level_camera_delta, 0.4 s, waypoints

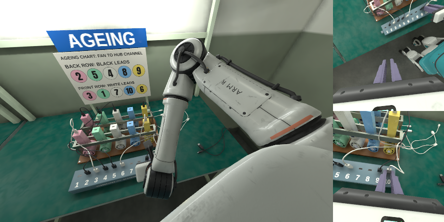R -57 509 235, -15 80 58, 97 0 24, 15. L -384 228 -13, 0 100 0, 100 0 -4, 14. Base. Head -31 42. Camera 568, 0 67 74, 100 0 0

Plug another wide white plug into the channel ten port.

R501503497496500499485 L500500501500500500500 B500500500 E500500
